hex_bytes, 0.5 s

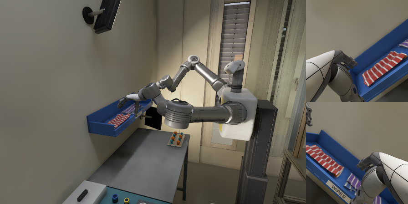R -68 357 1325, -36 93 5, -92 -36 14, 104, tips 9 -10 133, 25 112 135, 7 113 135, -12 113 132. L -163 356 1055, -34 93 14, 86 37 -35, 104, tips 9 10 133, 25 -112 135, 7 -112 136, -12 -113 132. Base. Camera 831, 0 28 96, 100 1 0

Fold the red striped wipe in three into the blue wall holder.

6645126E98267F37FE00080080080080080080080080080080080080084BAAA6F97D6813820000800800800800800800800800800800800800800800800
